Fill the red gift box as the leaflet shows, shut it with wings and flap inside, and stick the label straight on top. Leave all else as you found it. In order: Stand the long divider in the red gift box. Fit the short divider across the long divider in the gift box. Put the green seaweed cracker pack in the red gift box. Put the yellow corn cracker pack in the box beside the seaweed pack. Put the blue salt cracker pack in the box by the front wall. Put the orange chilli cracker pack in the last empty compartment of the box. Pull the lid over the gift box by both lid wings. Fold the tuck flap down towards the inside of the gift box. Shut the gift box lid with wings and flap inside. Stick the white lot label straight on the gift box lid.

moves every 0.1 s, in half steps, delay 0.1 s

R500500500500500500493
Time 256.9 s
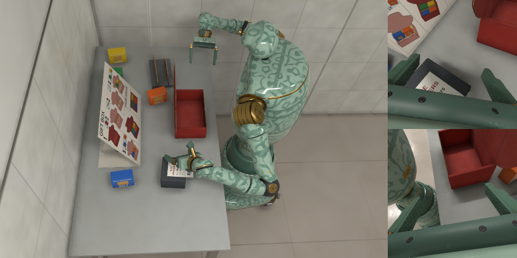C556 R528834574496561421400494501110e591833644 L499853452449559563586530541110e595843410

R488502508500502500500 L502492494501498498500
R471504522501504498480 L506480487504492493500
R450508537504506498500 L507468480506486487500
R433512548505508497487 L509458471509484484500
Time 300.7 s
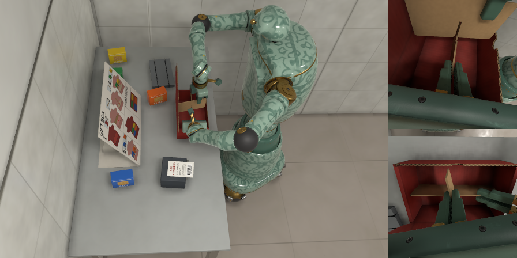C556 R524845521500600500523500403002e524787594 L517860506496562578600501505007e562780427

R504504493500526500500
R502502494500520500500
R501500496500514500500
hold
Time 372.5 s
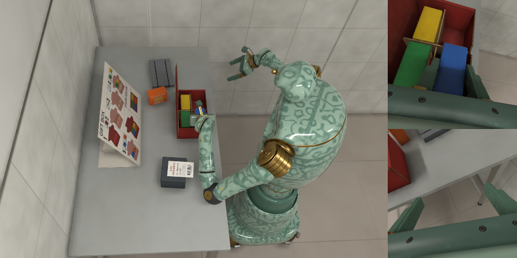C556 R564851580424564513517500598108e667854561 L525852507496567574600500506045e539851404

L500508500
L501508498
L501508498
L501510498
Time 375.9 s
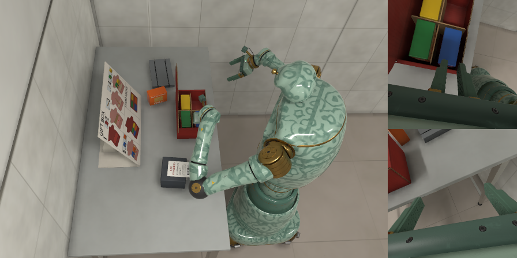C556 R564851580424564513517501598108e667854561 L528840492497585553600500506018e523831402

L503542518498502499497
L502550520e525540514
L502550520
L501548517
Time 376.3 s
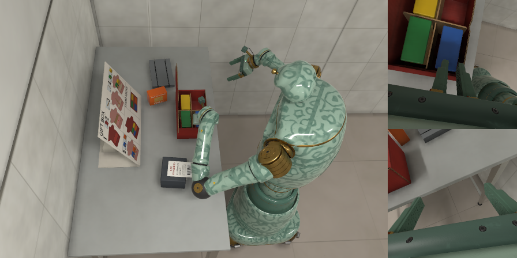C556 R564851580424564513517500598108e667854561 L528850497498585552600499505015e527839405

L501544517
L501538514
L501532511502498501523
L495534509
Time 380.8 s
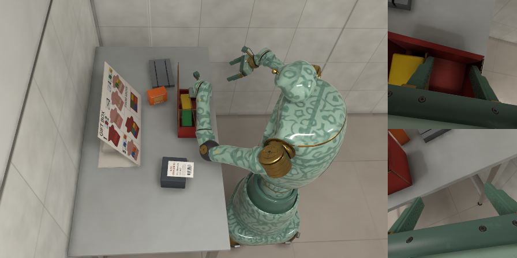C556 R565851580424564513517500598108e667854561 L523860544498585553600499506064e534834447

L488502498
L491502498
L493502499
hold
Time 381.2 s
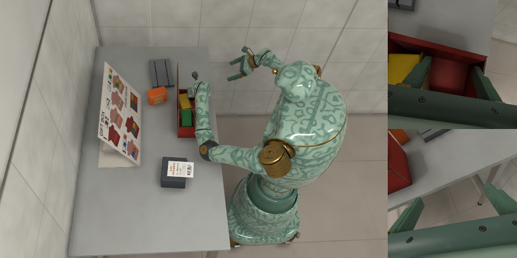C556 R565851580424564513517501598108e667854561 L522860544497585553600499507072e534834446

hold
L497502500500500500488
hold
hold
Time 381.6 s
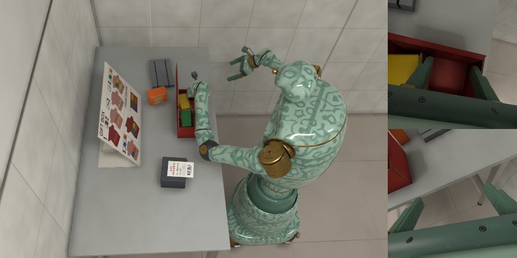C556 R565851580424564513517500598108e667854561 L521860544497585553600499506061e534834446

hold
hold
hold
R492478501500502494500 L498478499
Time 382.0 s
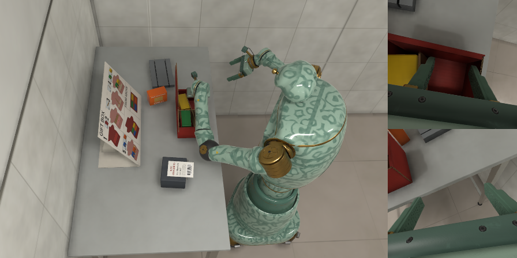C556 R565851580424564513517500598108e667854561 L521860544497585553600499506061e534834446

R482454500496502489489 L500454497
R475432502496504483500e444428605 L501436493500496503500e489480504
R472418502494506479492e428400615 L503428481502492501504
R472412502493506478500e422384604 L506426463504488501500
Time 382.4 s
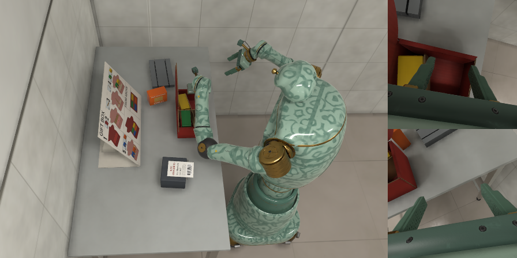C556 R559838580433573513520501598089e655839582 L522847542495584554600500510063e531830447

R472410502493506478493e415390578 L507426446504482501505
R473412501494506479500e415402554 L511424438506478502500
R475418502496506480497e420410535 L511424435506476502504
R480434502496504486500 L510424433504474501500
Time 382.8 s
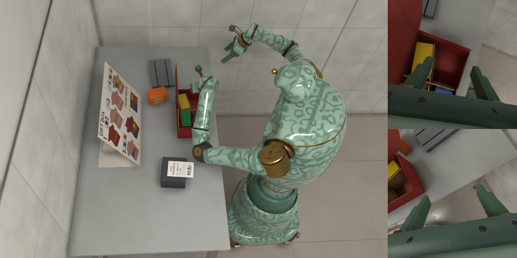C556 R553819581447584512525501597079e637816595 L524830529484581556597501525072e525825438

R484452500497502492500 L509424431504474501506
R493474499 L509426428504474501500
R498490499498500499500 L507430424504474501510
R501498498500500500500 L504438419500472500500
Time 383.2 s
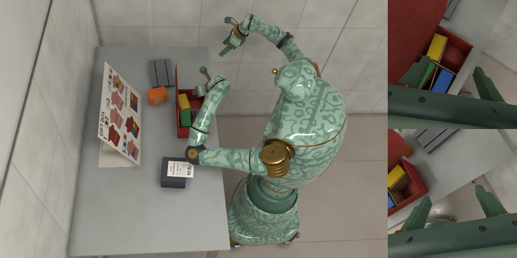C556 R551813581452587511526502597079e631810597 L526814513472578556590501544088e516812429

L495446414498470499512
L476458414497476497500e480438428
L455470417495488496506e491476424
L437472433498506499500
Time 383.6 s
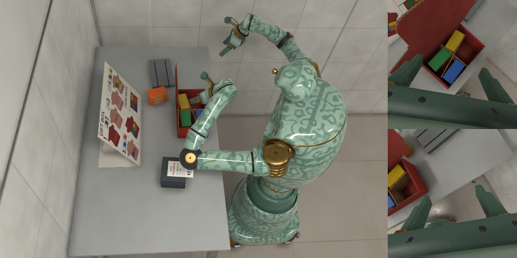C556 R551813581451587512526502597079e632810597 L521804495464579550581500559106e512800413

L425468446502520501503
L425474444505522504500
L432484434509516505500
L445498419510502506500e523548430
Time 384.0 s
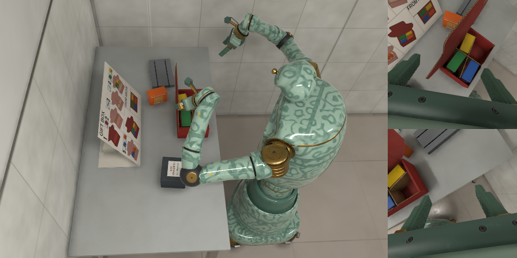C556 R551813581451587512526502597079e631810597 L505799482470576558589500546109e515808399

L459510410509490508500
L473518406508482506500
L482524403506476505500
L487528402506472505500e558532407
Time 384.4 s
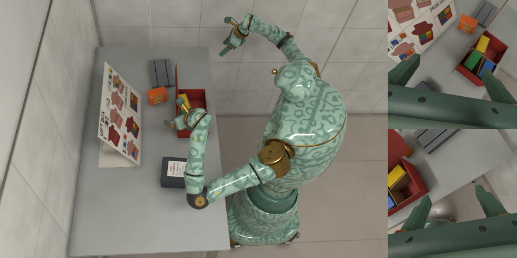C556 R551813581451586512526502597079e631810597 L498803461459570558583501556109e523816379

L489530402506472505500e567534412
L492532404505472504500e572532419
L492530411505474504500e573534436
L493522431503478503500e558532460
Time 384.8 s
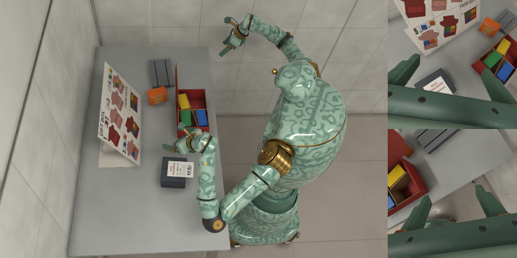C556 R551813580451586512526502597079e632810597 L496809440445565552570501572109e539824362

R500500500 L498516453502484501500e538524480
L500510476e519514490
L498504493500496500500
L500500500
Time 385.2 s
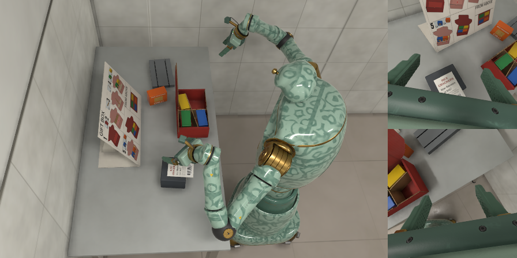C556 R551813581451587512526502597079e631810597 L495811433441564549564501577109e544828359

hold
hold
R501490498e509480502 L501490498e510468477
R501476498e520452504 L501476498e519424453
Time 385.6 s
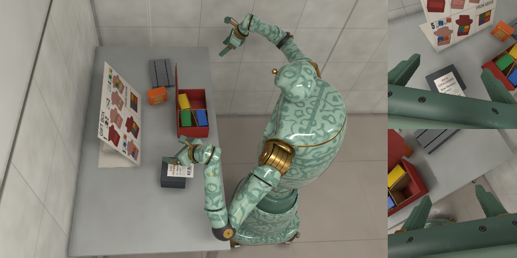C556 R551812580451587512526502597079e632808597 L495810434441564549564501577109e545825357

R504460498e523436504 L504462498e526398448
R506450500e518432500 L504450498502500501500e526386454
R502444501e514432499 L501442498e522380461
R500450500499500502500e510440498 L500450500e519394472
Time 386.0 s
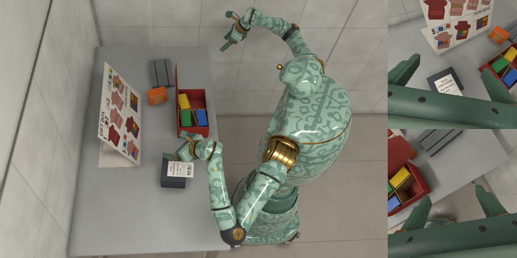C556 R551802580451587512526501597079e636793597 L495799433440564549564501577109e550800347

R500456500e510448498 L500458500e515408479
R500464500e507456498 L500464500e513424485
R500470500e505464497 L502470501e511438491
R500468500e505462497 L502466501e512424489
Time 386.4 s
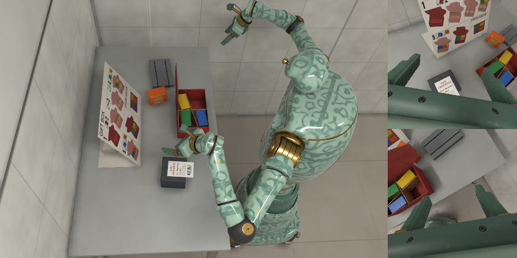C556 R551793580451586512526502597079e637783596 L495792433441564549564501577109e553782343

R502470501e505464497 L500468500e513424490
R502470501e505464497 L500472500e507448495
R500478500e505466497 L499480502e503466500
R498492499e505478497 Le503478500
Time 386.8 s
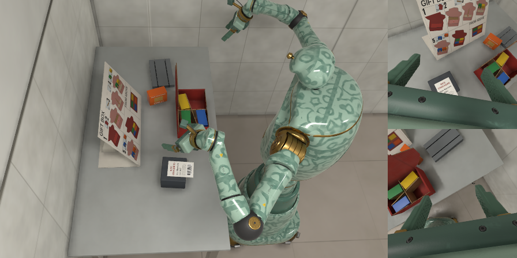C556 R551787581451586512526502597079e639775596 L495786434441564549564501577109e555769342

R500500500
hold
hold
L500496500498500499500
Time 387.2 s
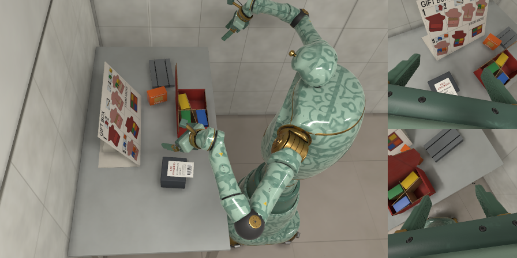C556 R551788581451586511526502597079e639774596 L495786434441564549564501577109e555768342

Le496500502 B500500501
Le503484497 B501496507
Le503492497 B502490518
Le503500497 B503483529
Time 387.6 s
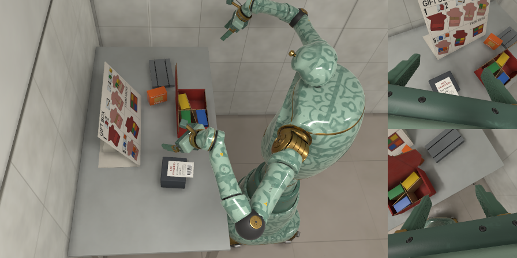C556 R548787580450586510523502597079e636774598 L496786432440565547562501579109e558768342

Le500500500 B505477539
Le500500500 B507472549
L500500500e501502498 B508467558
Le501502498 B509463564
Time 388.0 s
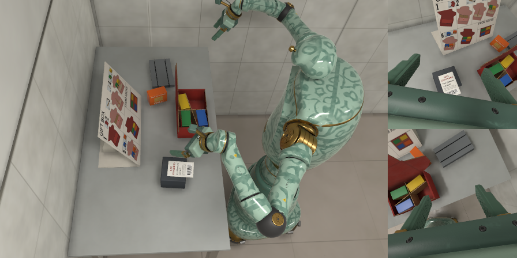C556 R533787579449586503509502600079e618774609 L504786425434565538550501587109e579768345

B510459570
B510457574
B511457576
R500500497501500498500 B512456577
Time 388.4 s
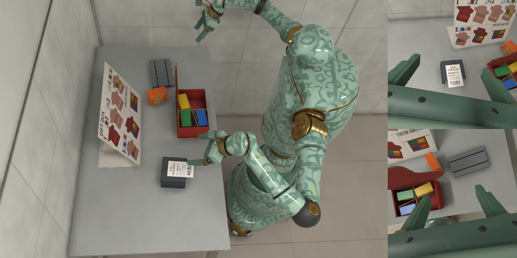C556 R512787573450586491486502599079e587774621 L518785416427564522529501596109e608768355

R498500499 B511457575
B510459571
B509461566
B508466559
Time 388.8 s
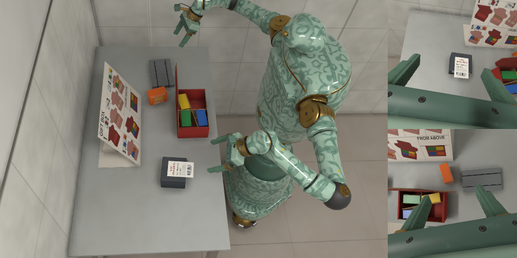C556 R492787563454587481465501594079e555774626 L533785411424565505507501600109e634768371

B507471551
B506476542
B504481531
B502488519
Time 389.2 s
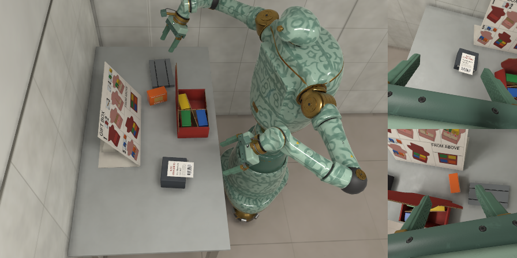C556 R482788554457587475453502588079e536774625 L542785409424565495494501600109e648768383

B501495508
hold
hold
hold
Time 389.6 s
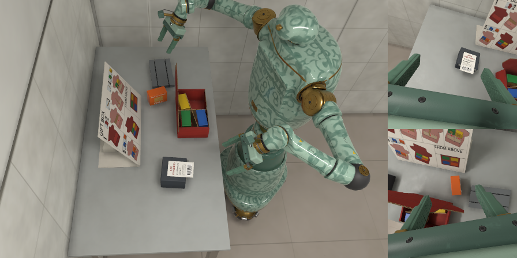C556 R481787553457587475452501587079e533774625 L543786409424565494493501600109e649768385

hold
hold
hold
R492516491505500494500
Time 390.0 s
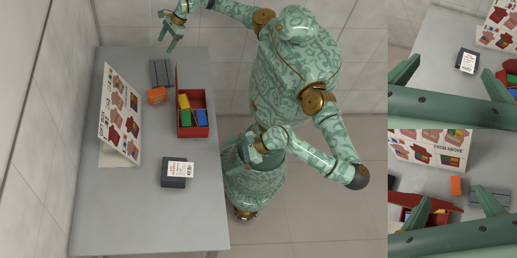C556 R481787553457587475452501588079e534774625 L543785409424565494493501600109e649768385

R483534486509500487500
R473554485510500482500
R468568488510500485500
R469578502506502492500
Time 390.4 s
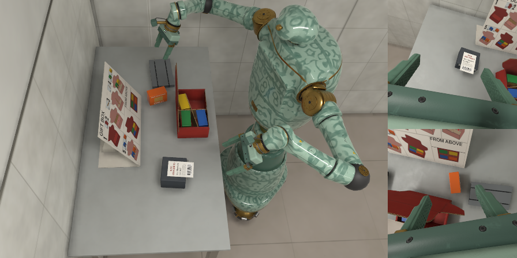C556 R475799550467593482452500588079e529777618 L543786409424565494493501600109e649768385

R471580512
R466578500501498498500
R460576482504496495500
R471578470506498490500
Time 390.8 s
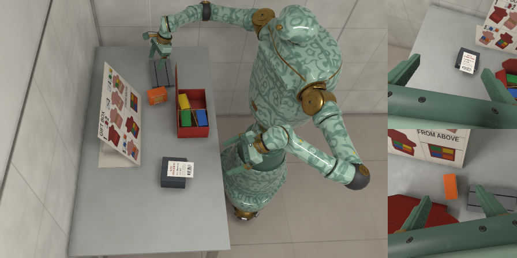C556 R467817549471594483451500587079e528786613 L543785409424565494493501600109e649768385

R489580467507502485500
R514578475509508487500
R530568483508512488500
R529550491506512490500
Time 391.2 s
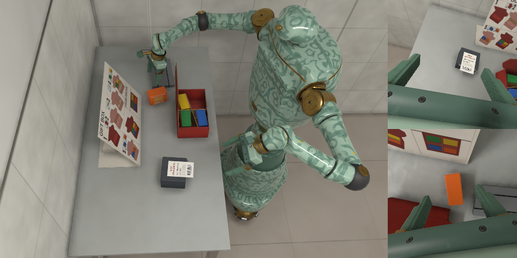C556 R469833543481598490456500590079e526792604 L543785409424565494493501600109e649768385

R521534494504508493500
R511518496
hold
hold
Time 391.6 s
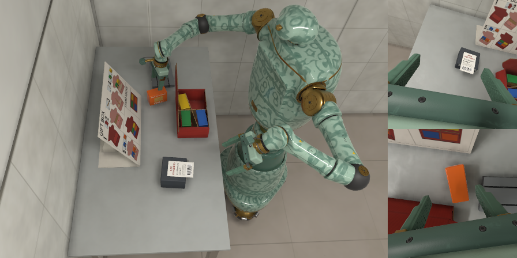C556 R472838543484598493459500591079e526794603 L543785409424565494493501600109e649768385

hold
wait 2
R497518503501502498500
R495536506
R494544508500502500500
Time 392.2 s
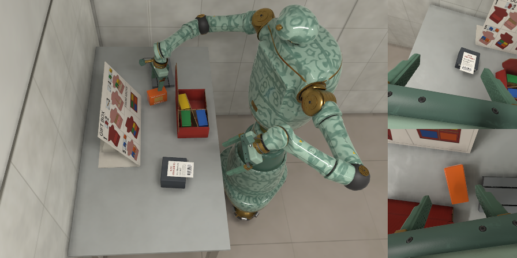C556 R471843543485599493460500591079e526795603 L543785409424565494493501600109e649768385

R494544508500504500500
R496542505
R497538503
R497536503
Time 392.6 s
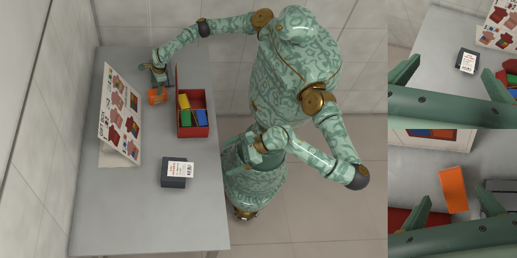C556 R470852544485599494461500592079e528799601 L543785409424565494493501600109e649768385

R497532500
R498530499
R498526499
R497514500
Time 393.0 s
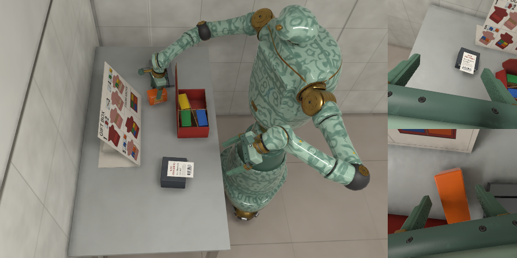C556 R469859544485599494461500592079e529802600 L543785409424565494493501600109e649768385

hold
hold
hold
R502500501502502501462
hold
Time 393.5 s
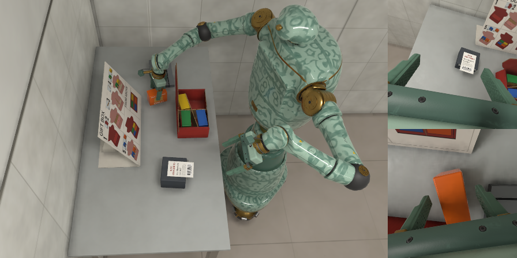C556 R469860544484599494462500592065e529802600 L543785409424565494493501600109e649768385

R503498500500500500500
R501498498
R500498500
R500498500500500500494
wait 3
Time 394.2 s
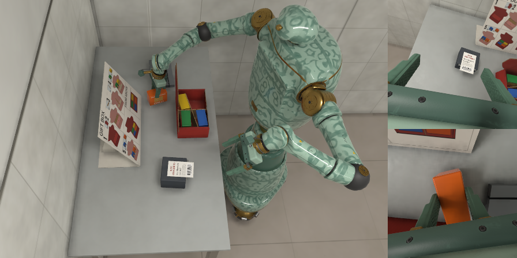C556 R469860544484599494462499592046e529802600 L543785409424565494493501600109e649768385

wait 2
R500496500
hold
R502498501
hold
R500494500
R500474500
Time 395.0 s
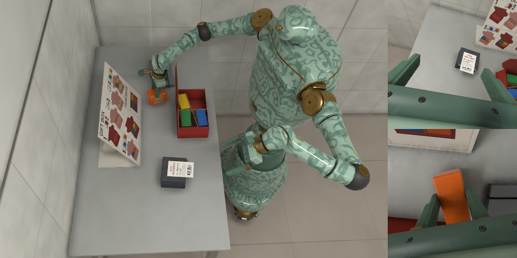C556 R469859544484599494462499592046e529802600 L543785409424565494493501600109e649768385

R500448500
R500426497500496500500
R499414492500494497500
R498402487501492496500
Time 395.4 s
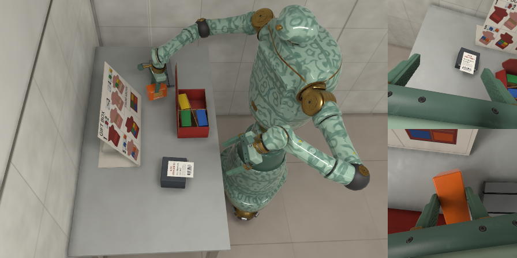C556 R469844543485599494460500591046e526796601 L543785409424565494493501600109e649768385

R496394486501490496500
R497392485501488496500
R497392485502488494500
R496394483502490494500
